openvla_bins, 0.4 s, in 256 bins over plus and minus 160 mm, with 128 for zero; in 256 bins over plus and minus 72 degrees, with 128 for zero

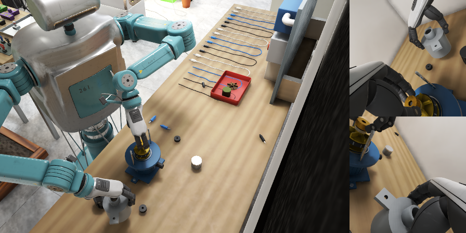R -185 264 865, 3 68 73, 100 -8 3, 72, tips 15 4 124, 21 90 126, 4 91 125. L -123 91 967, 3 67 74, -43 -66 62, 19, tips 15 -29 124, 21 -62 125, 4 -64 125. Camera 920, -3 -68 -73

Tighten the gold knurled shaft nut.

128 128 128 128 128 128 150 128 128 128 128 128 128 128 128 128 129 127 130 130 178 182 10 128 128 128 128 128 128 128 128 128
